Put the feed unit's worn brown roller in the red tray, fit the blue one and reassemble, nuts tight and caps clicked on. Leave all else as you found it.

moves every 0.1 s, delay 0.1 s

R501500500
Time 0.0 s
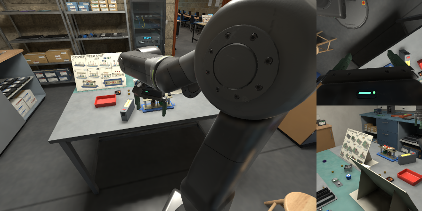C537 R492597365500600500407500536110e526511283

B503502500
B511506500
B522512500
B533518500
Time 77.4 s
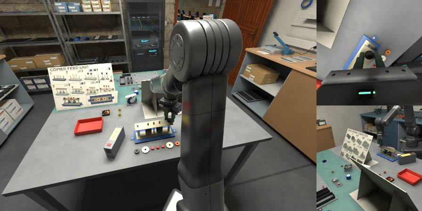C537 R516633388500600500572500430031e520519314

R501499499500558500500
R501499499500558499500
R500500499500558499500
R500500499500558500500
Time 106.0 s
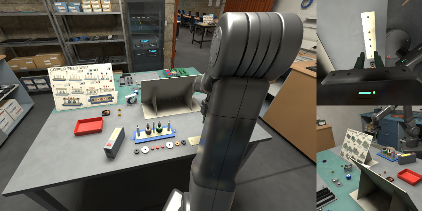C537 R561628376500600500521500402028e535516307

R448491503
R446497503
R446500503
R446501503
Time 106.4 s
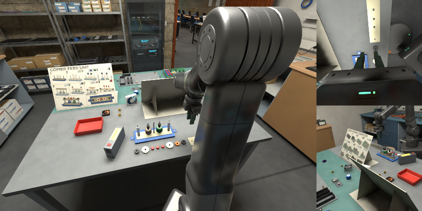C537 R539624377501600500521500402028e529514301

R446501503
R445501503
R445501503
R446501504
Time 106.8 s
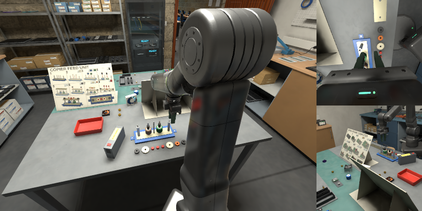C537 R515624379501600500522499402028e523514302

R447501503
R449503503
R459508502
R470515502
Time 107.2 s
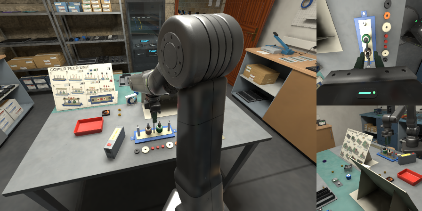C537 R492625381501600500522499402028e515516305

R485522501
R496527500
R500525499
R501521499
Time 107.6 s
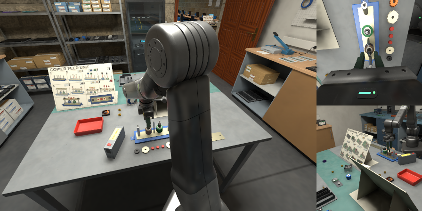C537 R486635381500600499521499402028e510519311

R501513499
R501506500
hold
hold
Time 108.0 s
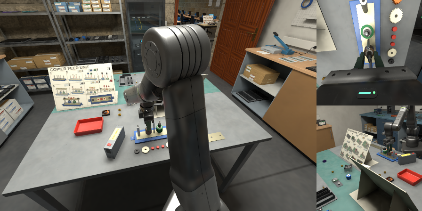C537 R487640381500600500521500402028e508521314

R500500499500500500472
hold
hold
hold
hold
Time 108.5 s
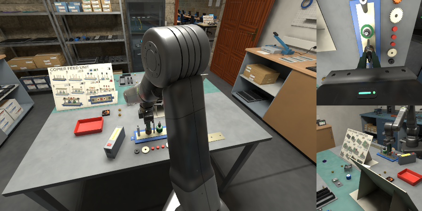C537 R486640381500600500521499402015e508521314

hold
R501489499
R501479499
R501470499
R500467502
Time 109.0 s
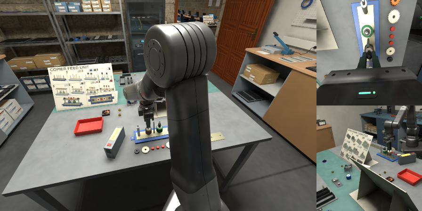C537 R486634381500600500521500402015e509520312

R494471512
R486480524
R478494536
R475508542
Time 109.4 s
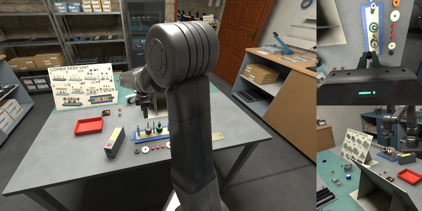C537 R482623389500600499521499402015e510519311

R480528535
R487543523
R494550511
R498550504
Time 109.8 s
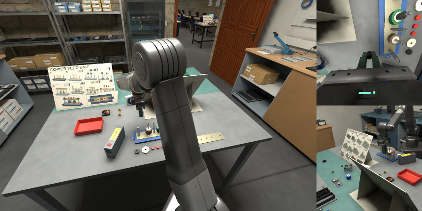C537 R474637402500600499521499402015e501529326

R501541500
R501530498
R501517498
R501508499501500500513
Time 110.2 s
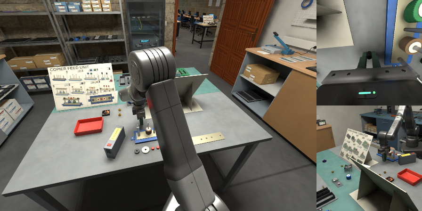C537 R474654402500600499521499402015e496535334

R501502499
R500500499
hold
hold
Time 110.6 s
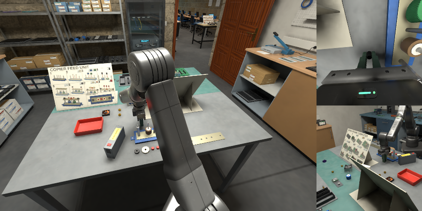C537 R474655402500600500521500402023e495536335

hold
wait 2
R501486499
R501471499500500500524
R502457497
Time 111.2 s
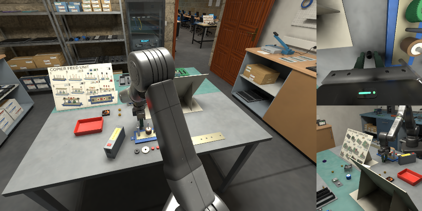C537 R474653402500600500521500402028e496535334

R503449494
R508448486
R513454478
R520470467
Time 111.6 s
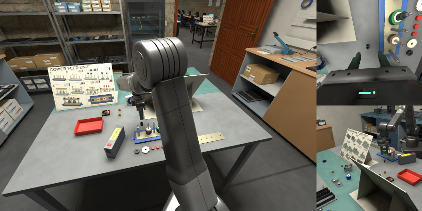C537 R476633400500600500521500402052e502527324

R524488459
R521503463
R516514473
R509529486
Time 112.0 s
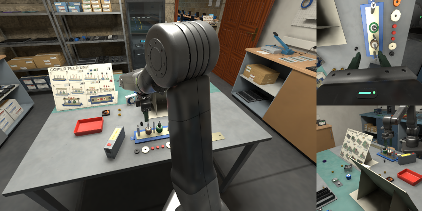C537 R484626385500600501521501402052e510519310

R503540495
R501541499
R501533499
R501520499
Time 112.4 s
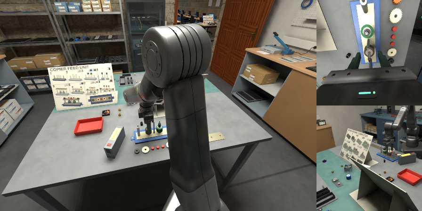C537 R486641381500600500521500402052e507521315

R501508500
hold
hold
R500499499500499500460
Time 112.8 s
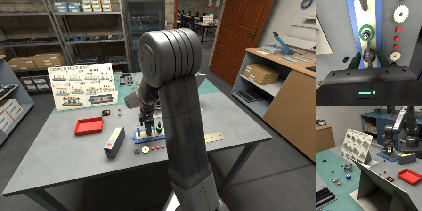C537 R487647381500600500521500402052e506523318

R500500499500499500460
R500500499500500500460
R501499499500500500460
R501499499500500500490
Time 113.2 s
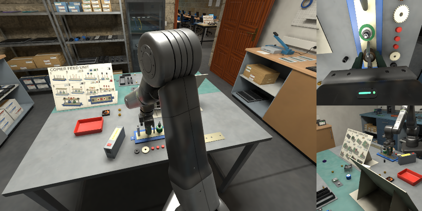C537 R486647381500600500522500402035e505523318

R501499500500500500490
R500499500500500500490
hold
hold
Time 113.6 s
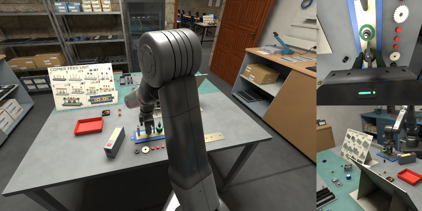C537 R486647381500600500522500402035e505523318

R501500499
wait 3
R501490499
R501480499
R501469499
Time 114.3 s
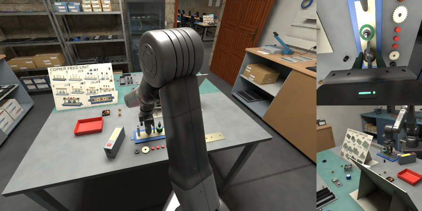C537 R487644381500600500522500402035e506522317

R500462500
R500460500
R501464499
R501471499
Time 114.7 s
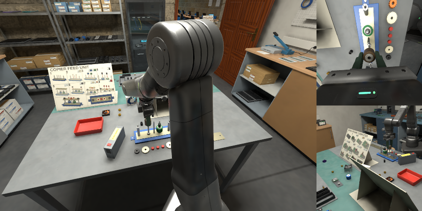C537 R486628381500600500522500402035e511518309

R501478499
R500488500
R500496500
hold
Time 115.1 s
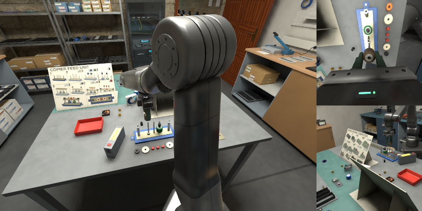C537 R486620381500600500522500402035e513517305

hold
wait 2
B500501503
B501504510
B503508521
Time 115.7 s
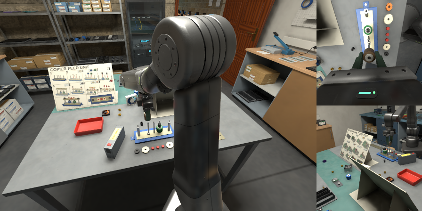C537 R486621381500600500522500402035e513517305

B505512533
B506516544
B507519553
B508522561
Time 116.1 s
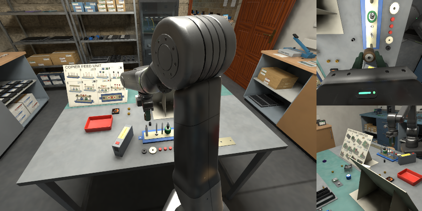C537 R486621381500600500522500402035e513517305

B509525567
B509527572
B509528576
B510528578
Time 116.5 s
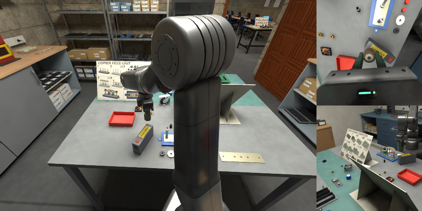C537 R486621381500600500522500402035e513517305

B510528578
B509528575
B509527571
B508524566
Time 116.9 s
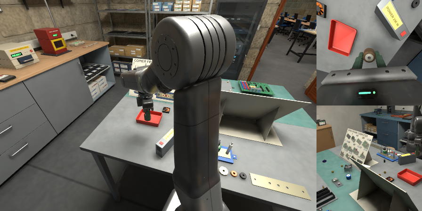C537 R486621381501600500522500402035e513517305

B508521560
B507518551
B506515541
B504512531
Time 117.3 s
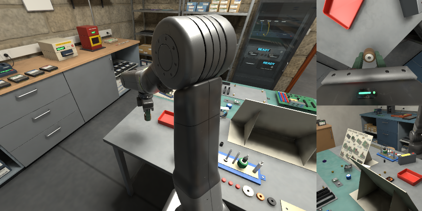C537 R487621381501600500522500402035e513517305

B503508520
B501503509
hold
hold
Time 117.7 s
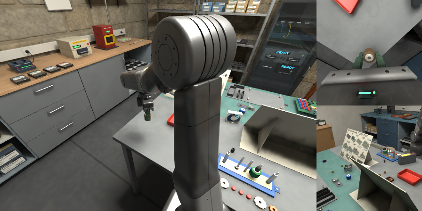C537 R487621381501600500522500402035e514517305

hold
hold
R511500504500498500500
R523500508500494500500
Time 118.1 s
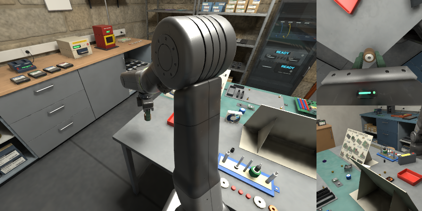C537 R486621381500600500522500402035e513517305

R535500514500490500500
R543500518500487500500
R548500520500484500500
R550500520501481500500
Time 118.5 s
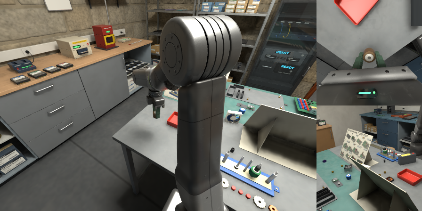C537 R500621387500600499536499407035e517517308

R550500520501480500500
R549501520500480500500
R548506520500480499500
R545513519501481499500
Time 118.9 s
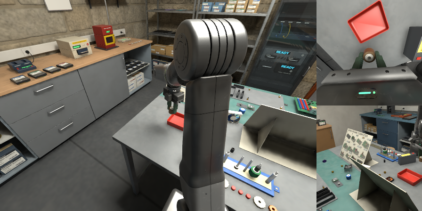C537 R522621396499600499561500421035e523519315

R534525514501483500500
R522536508501485500500
R511535503500489499500
R504527500500492499500
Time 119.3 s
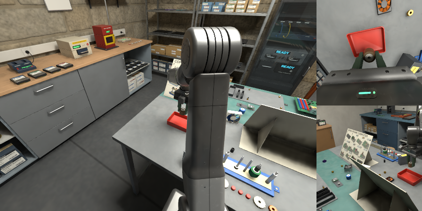C537 R537632403499600500580500440035e527523325

R501516499501496500500
R500507499
hold
R500500499500499500500
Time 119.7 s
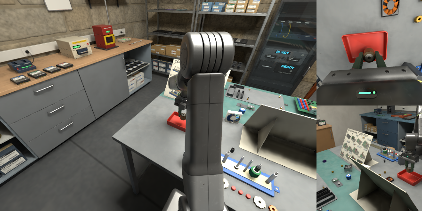C537 R538641403500600500584500446035e527526330

hold
R500499499500500500500
R500501499
R501510499
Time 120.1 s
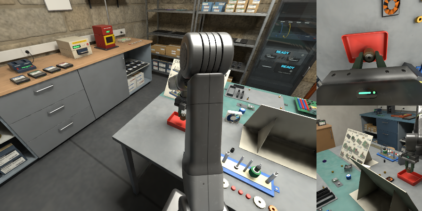C537 R538641403500600500584500446035e527526330

R501520499
R501524499
R500523499
R500514499
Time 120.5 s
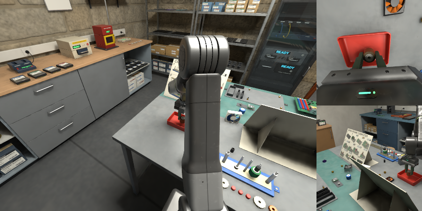C537 R538648403500600500584500446035e527529334

R500506499500500500512
R501501499
hold
hold
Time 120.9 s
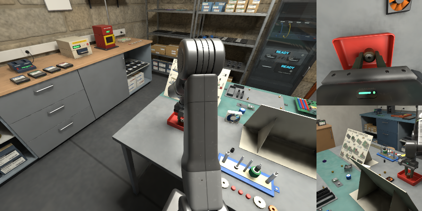C537 R538653403500600500584500446035e526530337

hold
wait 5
R500499498
hold
hold
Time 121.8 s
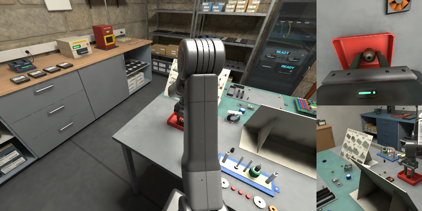C537 R538653403500600500584500446047e526530337

hold
R500486499
R500472499
R502459499501501500500
R506451499502502500505
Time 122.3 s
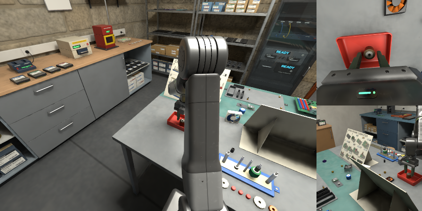C537 R538647403500600500584500446047e527528333

R516450500502503499500
R527457501501504499500
R541473502501504499500
R550488503502504498500
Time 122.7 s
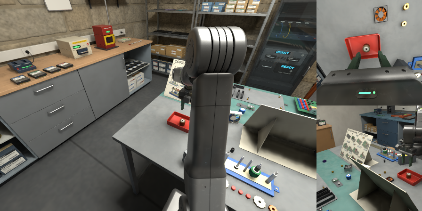C537 R545627404501600502582500443052e530522323

R554496504502504498500
R555499503502504498500
R556499503502505498500
R555499503502505498500
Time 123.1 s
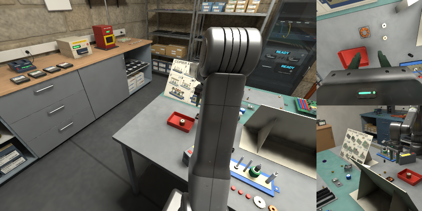C537 R568624405504600505578500438052e538523325

R554499505503505498500
R554499508503505497500
R553499510502505497500
R553500513502505497500
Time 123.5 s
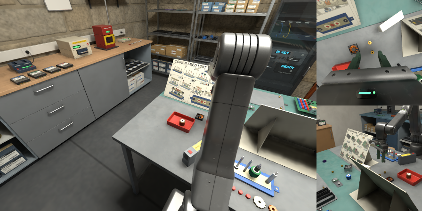C537 R592623408507599508573500432052e547527329

R552499516502505498500
R551499518502505498500
R550499521502505497500
R549500523502504497500
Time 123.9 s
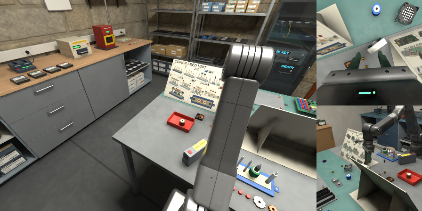C537 R615623415510599509568500426052e558535338

R548501523502504498500
R547505522502504498500
R539516519502503498500
R528528514502503498500
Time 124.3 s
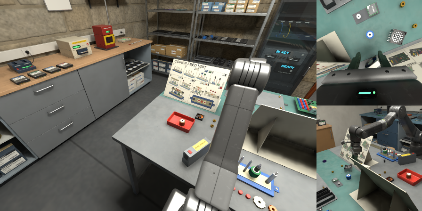C537 R636625426514598511563500422052e571550348

R516530508
R507525503501502498500
R501514500
R499506499
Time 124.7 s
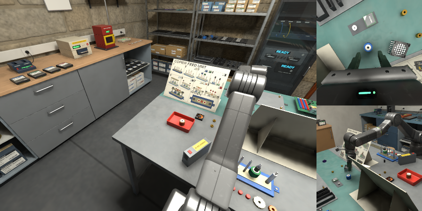C537 R645637430516598512560500420052e576561354

hold
hold
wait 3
R499499500
R498499500
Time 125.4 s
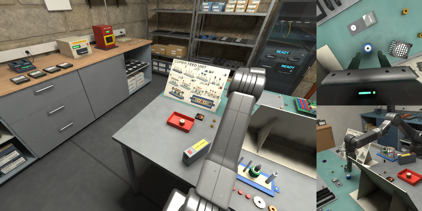C537 R645638430517598512560500420052e576561354

hold
hold
hold
R502517503
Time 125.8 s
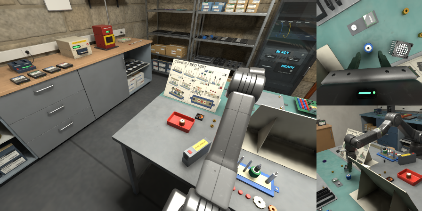C537 R644638430517598512560500420052e576561354

R504533507
R504535507
R503524503501500500460
R502514500501500500460
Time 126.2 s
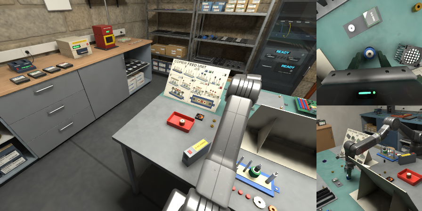C537 R646651432517598512560500420052e578568357

R501506500500500500460
R500502500500500500460
R499500499500500500490
R499500499500500500490
R499500499500500500490
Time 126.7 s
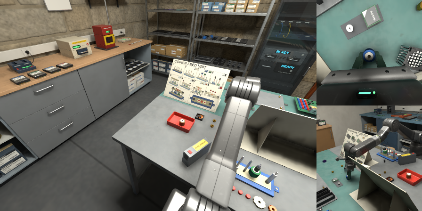C537 R647653433517598512560500420034e579570358

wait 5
R500489499
R499476499
R499461499
R498452499
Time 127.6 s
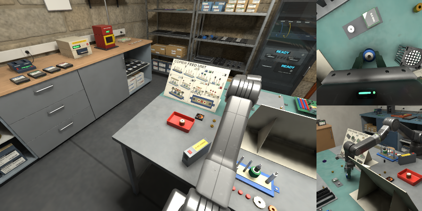C537 R646649433516598512560500420034e578568357

R494447496
R486450492
R474460486
R464472481
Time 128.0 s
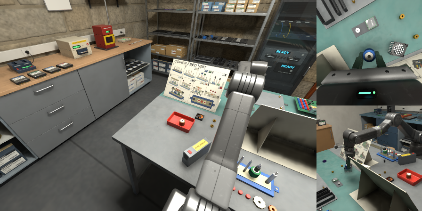C537 R643628431517598513560500420034e575559353

R457485477500501500500
R453495475500504500500
R453499474500510501500
R454499472500517501500
